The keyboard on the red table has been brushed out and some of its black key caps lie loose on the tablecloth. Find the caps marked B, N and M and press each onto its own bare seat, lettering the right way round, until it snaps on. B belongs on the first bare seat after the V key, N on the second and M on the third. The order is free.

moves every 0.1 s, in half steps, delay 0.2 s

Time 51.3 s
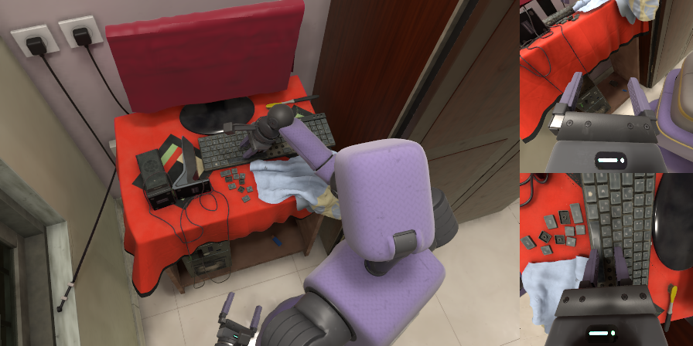C562 R492750397454589501473485595023e554721359 L495768304530513595585542468068e525733241

R516512432488494490500
R511512449490496492500
R508510468
R506506480497498496500
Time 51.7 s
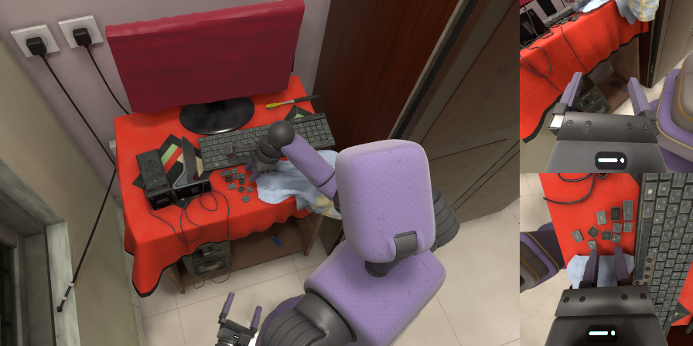C562 R496751379462592491468496595023e556727352 L495768303530513595585542468068e525733241

R504502489
hold
R502500498
hold
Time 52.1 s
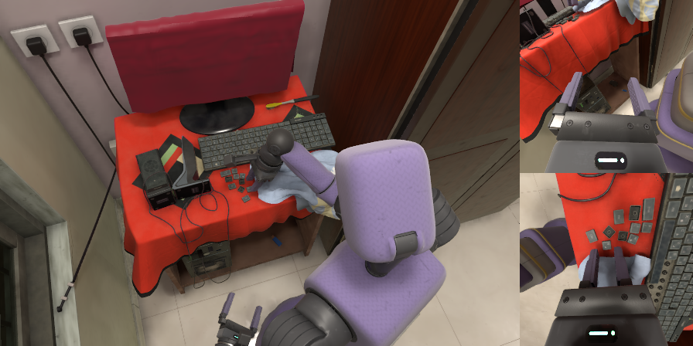C562 R497753375465593488466500594023e557728350 L495768303530513595585542468068e525733241

hold
hold
R500506498
R495514497
R493518497
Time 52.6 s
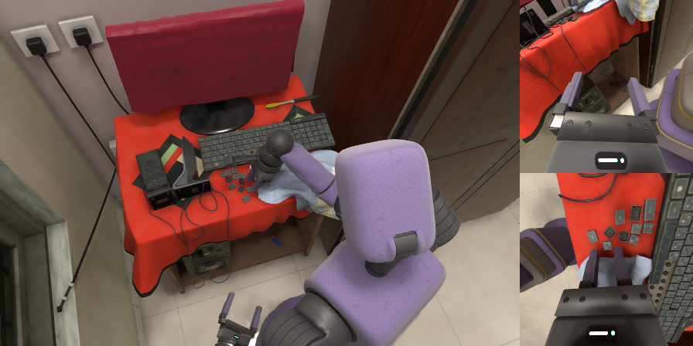C562 R497753374465593488466500594023e557728350 L495768303530513595585542468068e525733241

R493518497
R497516496
R500512498
hold
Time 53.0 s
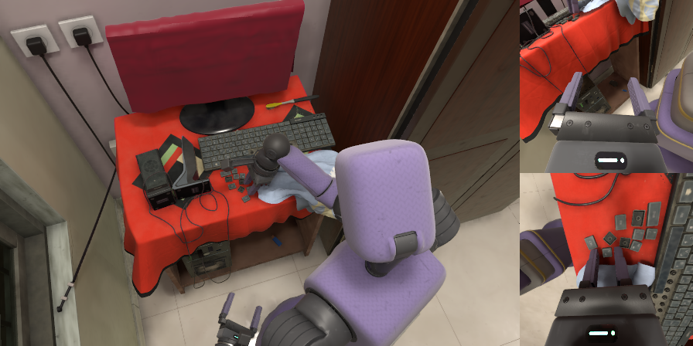C562 R495757374465593488466500594023e556729349 L495768303530513595585542468068e525733241

hold
R502498500500500500489
hold
hold
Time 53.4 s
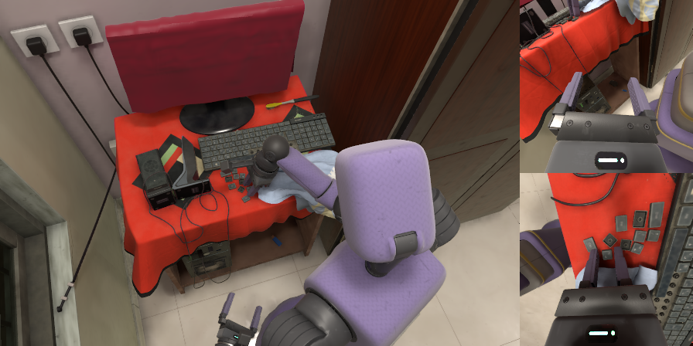C562 R495759374465593488466500594023e556729348 L495768303530513595585542468068e525733241

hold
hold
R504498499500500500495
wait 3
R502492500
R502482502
